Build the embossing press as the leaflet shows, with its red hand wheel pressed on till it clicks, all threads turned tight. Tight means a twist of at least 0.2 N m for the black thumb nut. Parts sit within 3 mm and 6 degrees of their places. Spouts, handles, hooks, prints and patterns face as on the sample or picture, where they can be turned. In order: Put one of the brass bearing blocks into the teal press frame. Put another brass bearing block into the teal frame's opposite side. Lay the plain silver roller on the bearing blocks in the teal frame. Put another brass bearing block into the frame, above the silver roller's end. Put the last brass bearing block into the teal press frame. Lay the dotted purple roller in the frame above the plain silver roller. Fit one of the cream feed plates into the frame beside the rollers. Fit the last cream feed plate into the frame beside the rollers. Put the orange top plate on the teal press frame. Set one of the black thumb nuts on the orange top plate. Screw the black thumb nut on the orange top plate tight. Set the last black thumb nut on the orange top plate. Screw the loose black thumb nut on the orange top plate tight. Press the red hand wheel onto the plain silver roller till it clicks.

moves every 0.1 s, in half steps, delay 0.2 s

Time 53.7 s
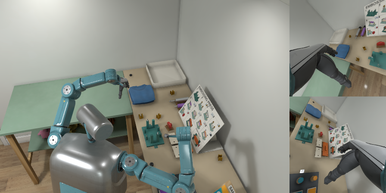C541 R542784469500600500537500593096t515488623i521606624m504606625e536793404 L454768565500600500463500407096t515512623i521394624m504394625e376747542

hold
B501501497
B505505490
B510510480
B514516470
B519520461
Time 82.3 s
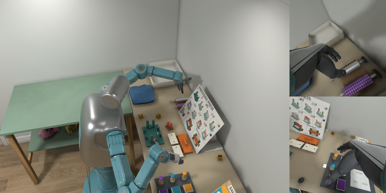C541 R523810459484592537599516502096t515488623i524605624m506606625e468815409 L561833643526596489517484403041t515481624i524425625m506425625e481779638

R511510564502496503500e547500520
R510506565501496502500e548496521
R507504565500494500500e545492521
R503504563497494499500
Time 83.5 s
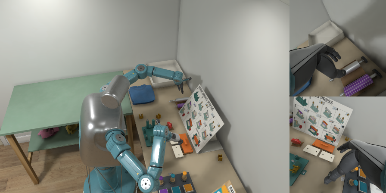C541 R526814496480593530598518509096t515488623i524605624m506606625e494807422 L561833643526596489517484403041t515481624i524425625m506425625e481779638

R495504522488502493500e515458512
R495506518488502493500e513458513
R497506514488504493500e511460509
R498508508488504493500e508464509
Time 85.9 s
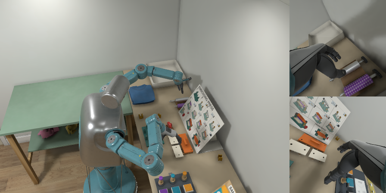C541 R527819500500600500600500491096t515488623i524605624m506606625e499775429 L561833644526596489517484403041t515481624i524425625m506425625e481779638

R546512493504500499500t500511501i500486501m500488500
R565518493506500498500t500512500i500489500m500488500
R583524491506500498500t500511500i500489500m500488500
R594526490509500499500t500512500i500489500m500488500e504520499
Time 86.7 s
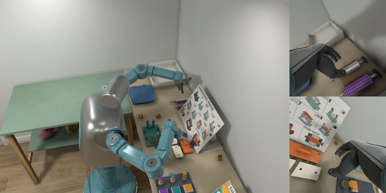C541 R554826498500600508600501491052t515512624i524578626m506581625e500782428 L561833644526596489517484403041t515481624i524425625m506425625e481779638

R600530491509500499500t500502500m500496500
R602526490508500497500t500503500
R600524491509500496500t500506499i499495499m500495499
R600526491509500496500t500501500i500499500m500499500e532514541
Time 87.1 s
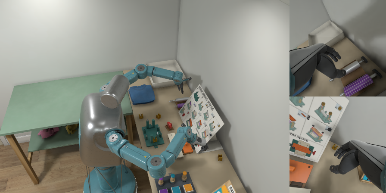C541 R575832495500599514600501491036t515521625i524571626m506572625e504785432 L561833644526596489517484403041t515481624i524425625m506425625e481779637

R600528491509500496500t499500500i500501500e535514549
R600526491509500496500t500498500
R594524493509502499500i500501500
R585526494508502497500
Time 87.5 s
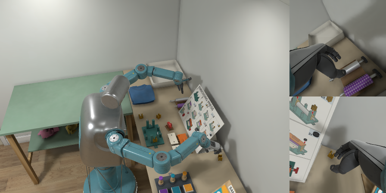C541 R596838493501598520600500491032t515523624i524570625m506570625e511789441 L561833644526596489517484403041t515481624i524425625m506425625e481780638

R560534496505500497500
R532536498503500498500
R513528501
R504518502
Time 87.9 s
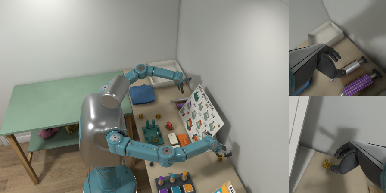C541 R611845492502597525600500491033t515523624i524571625m506571625e518795455 L561833644526596489517484403041t515481624i524425625m506425625e481779638

R501512502
R500506500
hold
hold
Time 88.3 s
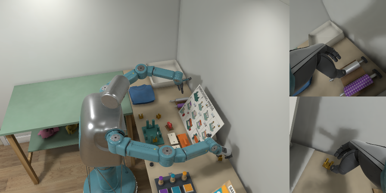C541 R612848492503597525600500491033t515523624i524571625m506571625e518798457 L561833644526596489517484403041t515481624i524425625m506425625e481779638

R498510508
R497518514500502500500
R498530516
R500536514
R499532510
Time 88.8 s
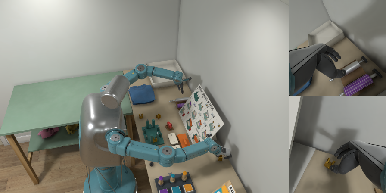C541 R612850494503597526600500490033t515523624i524571625m506571625e518799457 L561833643526596489517484403041t515481624i524425625m506425625e481779638

R500522507
R501512502
R501506502
hold
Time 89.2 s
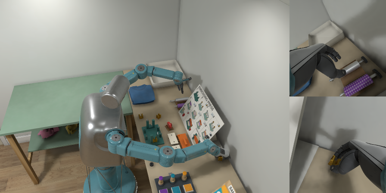C541 R612857496503597525599500490033t515523624i524571625m506571625e519802459 L561833644526596489517484403041t515481624i524425625m506425625e481779638

hold
hold
Rt500504500i500495500m500495500
hold
Rt500504500i500495500m500495500
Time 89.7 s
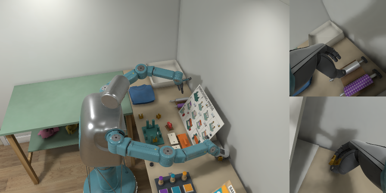C541 R612857496503597525599500490033t515523624i524571625m506571625e519802460 L561833644526596489517484403041t515481624i524425625m506425625e481779638

Rt500504500i500494500m500495500
Ri500495500m500495500
Rt500503500i500494500m500495500
Rt500499500i500498500m500495500
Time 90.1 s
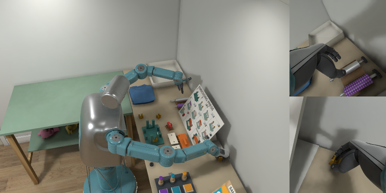C541 R612857496503597525599500490021t515528624i524563626m506564625e519802460 L561833644526596489517484403041t515481624i524425625m506425625e481779638

Rt500502499i500498499m500499499
Rt500507498i499497498m500498498
Rt501510498
hold
R500500500t501507498m500497499
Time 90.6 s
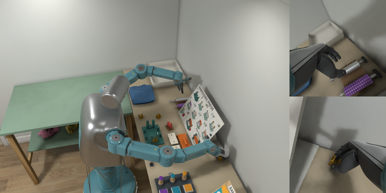C541 R612857496503597525599500490018t515528624i524561625m506561625e519802460 L561833644526596489517484403041t515481624i524425625m506425625e481779638

Rt501506499i500496499
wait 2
R500488500
R500472500
R500448500e500468493
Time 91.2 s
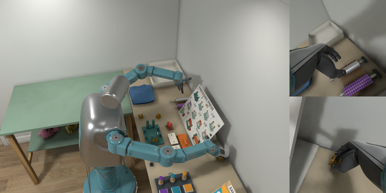C541 R612857496503597525599500490017t515530624i524561625m506561625e519802460 L561833643526596489517484403041t515481624i524425625m506425625e481779638

R500426500
R499414498
R500410500
R498408501
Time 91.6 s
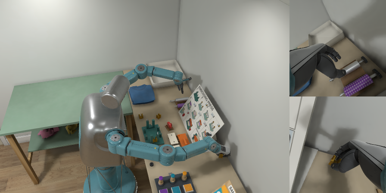C541 R612848496503597525599500490017t515529624i524561625m506561625e519797458 L561833643526596489517484403041t515481624i524425625m506425625e481779638

R495408503
R479412509500494500500
R462420515497488499500e485456474
R436444526494480499500e478464452
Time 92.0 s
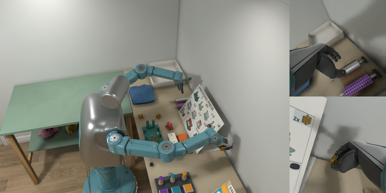C541 R612828496503597525599500490017t515529624i524561625m506561625e518788458 L561833644526596489517484403041t515481624i524425625m506425625e481779638

R416472536492474498500e473482441
R404494540492470498500e473492441
R401502542493468497500t500508498e471494445
R398506541493468497500
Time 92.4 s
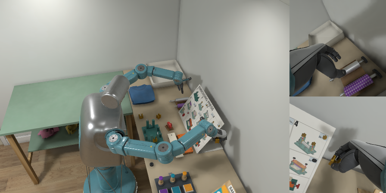C541 R599816501501598522600498503017t515529624i524561625m506561625e514782449 L561833644526596489517484403041t515481624i524425625m506425625e481779638

R399508543492468498500
R400508545492468498500
R400508545492468498500
R399506543492468498500
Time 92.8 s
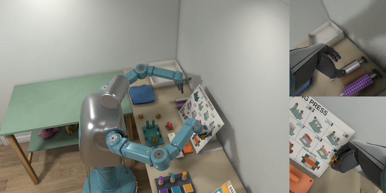C541 R578817510500599516596496526017t515530624i524561625m506561625e509781439 L561833643526596489517484403041t515481624i524425625m506425625e481779637

R399506543492468498500e491490489
R399508543493468500500
R400508545493468500500
R403506545493468500500
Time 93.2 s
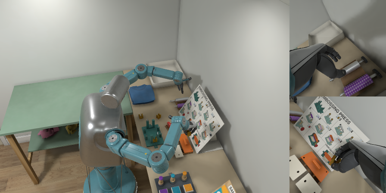C541 R556819519499600509588496548017t515530624i524561625m506561625e506780436 L561833643526596489517484403041t515481624i524425625m506425625e481779638

R408506546496466501500
R418508550497464502500e512488521
R427508549498462504500
R436508548499462506500
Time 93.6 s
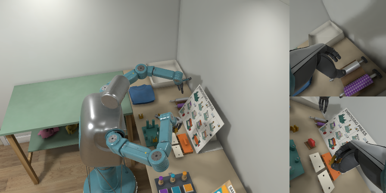C541 R535820528499600504574498567017t515530624i524561625m506561625e507779437 L561833644526596489517484403041t515481624i524425625m506425625e481779638

R443508548500464507500
R448508549501464509500
R454506550503464508500
R457508548504464509500
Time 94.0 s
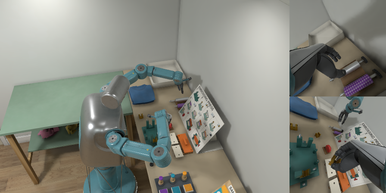C541 R521822538495600502553502585017t515530624i524561625m506561625e510778444 L561833643526596489517484403041t515481624i524425625m506425625e481780638

R460508548504464509500
R462508547504464509500
R464508548504464509500e519514550
R465506549504464509500
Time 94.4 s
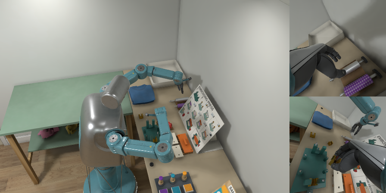C541 R511824549488599501528502596017t515530624i524561625m506561625e515781452 L561833643526596489517484403041t515481624i524425625m506425625e481780638

R464506548502464511500
R464508548502464511500
R466510546504466509500
R472518540504472509500
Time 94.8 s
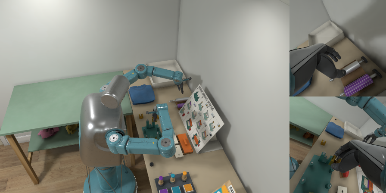C541 R503825559481598499501502600017t515530624i524561625m506561625e519784464 L561833643526596489517484403041t515481624i524425625m506425625e481779638

R478526529502480506500
R488526515502488503500
R496520505
R502512499
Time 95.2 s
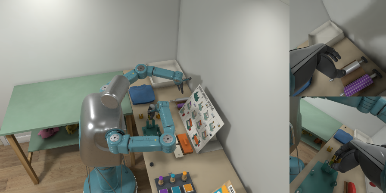C541 R497829567475597496480499598017t515530624i524561625m506561625e521791475 L561833644526596489517484403041t515481624i524425625m506425625e481779638

R502506499
R500502500
hold
R500500500
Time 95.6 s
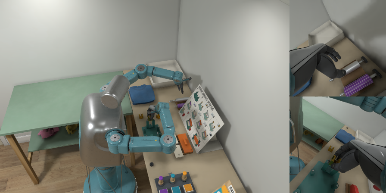C541 R496832568475597496478498598017t515530624i524561625m506561625e522793475 L561833643526596489517484403041t515481624i524425625m506425625e481779638

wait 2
R502506499498502501500
R503516498498504504500e499502496
R503522498
R500526500
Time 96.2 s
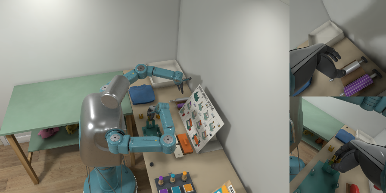C541 R496834568474596496479499598017t515530624i524561625m506561625e522794475 L561833644526596489517484403041t515481624i524425625m506425625e481779638

R500540500
R500550500
R500552500
R499550498
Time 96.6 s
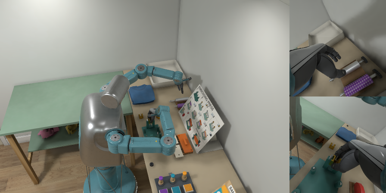C541 R497841568473596496480499598016t515530624i524561625m506561625e521797475 L561833644526596489517484403041t515481624i524425625m506425625e481779638

R499538498
R500524500
R500514500
R500506500e501498497
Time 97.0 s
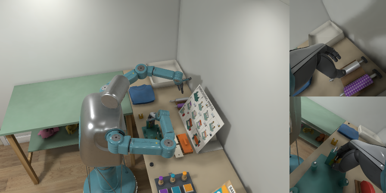C541 R497849568473596496480499598016t515530624i524561625m506561625e521802475 L561833644526596489517484403041t515481624i524425625m506425625e481779638

R500502500e501494497
hold
hold
hold
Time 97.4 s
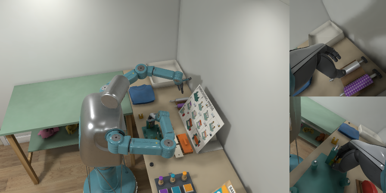C541 R497851568473596496480499598016t515530624i524561625m506561625e521803475 L561833644526596489517484403041t515481624i524425625m506425625e481779638

Rt501505499m500497499 L498508501
Rt501500500i500502500m500502500 L494520502
Rt500495500i500508500m500507500 L491536504
R500498500t500493500i500509500m500509500 L489548505
R500490500t500493500 L491546504e493512512
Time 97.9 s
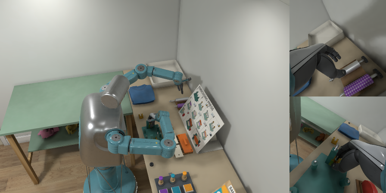C541 R497851568473596496480499598017t515530624i524562625m506562625e521803475 L561834644526596489517484403041t515481624i524425625m506425625e481780638

R500476500t500496500 L494538502502500499500
R500454500 L498526501
R500434500 L500518500
R501420494e501454494 L500510500
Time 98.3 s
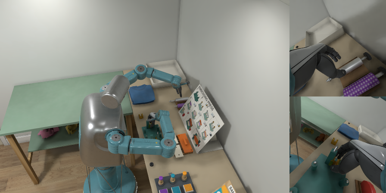C541 R497849568473596496480499598033t515523624i524570625m506571625e521802475 L559844644527596489517484403041t515481624i524425625m506425625e480783641

R504416488
R512420471501500497500 L500502500
R520432451501500494500
R530452430502498492500
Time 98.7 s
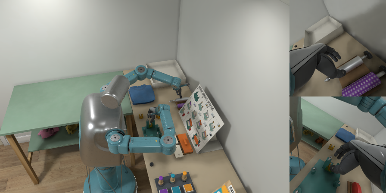C541 R497833566473596496480499598034t515522624i524571625m506571625e522793474 L559846644527596490517485403041t515481624i524425625m506425625e480784641

R537474415501496490500e483490420
R539486407501496490500e477496415
R541490406502498489500e470502412
R541494406502498489500e465506415
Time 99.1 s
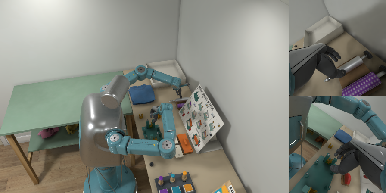C541 R503823553479598497479499598034t515522624i524571625m506571625e519789461 L559847644527596490517485403041t515481624i524425625m506425625e480785641

R538494405501498490500
R539494407499496488500
R541494406499496488500
R541494406501498490500
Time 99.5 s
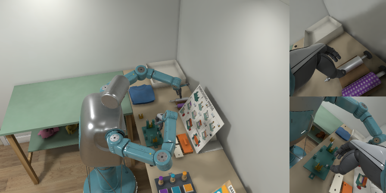C541 R512821532487599499478498597034t515522624i524571625m506571625e512790442 L559846644527596490517485403041t515481624i524425625m506425625e480784641

R539492407501498490500
R535494415501498490500e456496452
R531496427499498491500
R522496450498498494500
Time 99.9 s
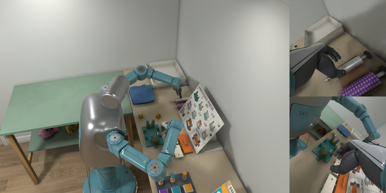C541 R521819512495600500475499597034t515522624i524571625m506571625e503792429 L559846644527596490517485403041t515481624i524425625m506425625e480785641

R515498468
R507498486499500498500
hold
hold
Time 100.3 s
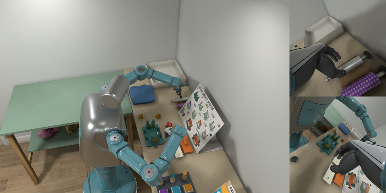C541 R526819500500600500474500597034t515522624i524571625m506571625e497792423 L559846644527596490517485403041t515481624i524425625m506425625e480784641

hold
L503510498
L506522494
L510532493
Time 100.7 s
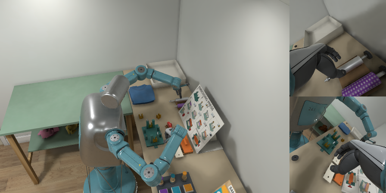C541 R526818500500600499474501597034t515522624i524571625m506571625e497792423 L559846644527596490517485403041t515481624i524425625m506425625e480784641

L510536493
L508532494499500498500
L506522498
L504512499
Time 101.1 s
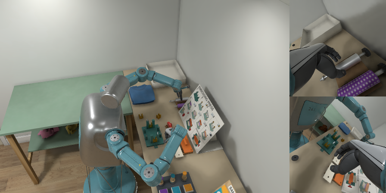C541 R526818500500600499474501597034t515522624i524571625m506571625e497792423 L561853643526596490517485403041t515481624i524425625m506425625e482788638

L502506499
hold
L500502500
hold
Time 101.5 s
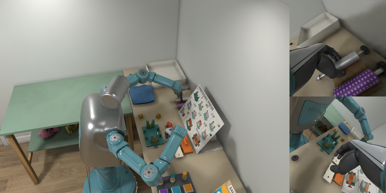C541 R526818500500600499474501597034t515522624i524571625m506571625e497792423 L562856643527596489517484403041t515481624i524425625m506425625e483790638

hold
Lt500497500i500502500m500503500
Lt500495500i500504500m500505500
Lt500495500i500504500
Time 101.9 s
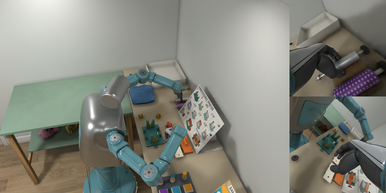C541 R526818500500600499474501597034t515522624i524571625m506571625e497792423 L562856643527596489517484403041t515481624i524425625m506425625e483790638

Lt500496500i500504500m500505500
Lt500496500i500504500m500499500
Lt500496500i500504500m500499500
Lt499500500i499500500m500501500
